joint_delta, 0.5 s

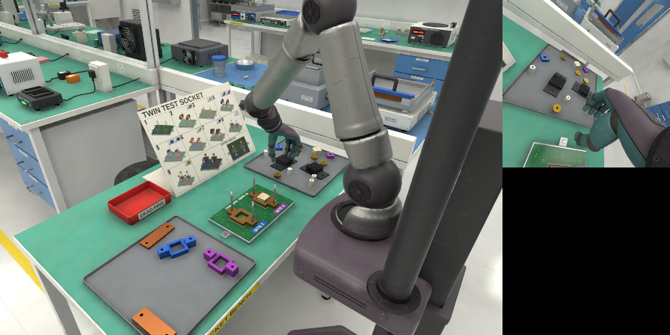R joints 6 26 -10 113 -44 50 120, 415 -204 132, -2 1 -100, -23 -97 -1, 44, tips 15 17 124, 21 76 125, 4 76 125, -12 77 122, -27 79 109. Torso joints 675. Base. Camera -96 616 680, 52 -67 -53, -79 -62 1

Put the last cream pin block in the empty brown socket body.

R626635458341557484434500t500500500i500500500m500500500r500500500l500500500
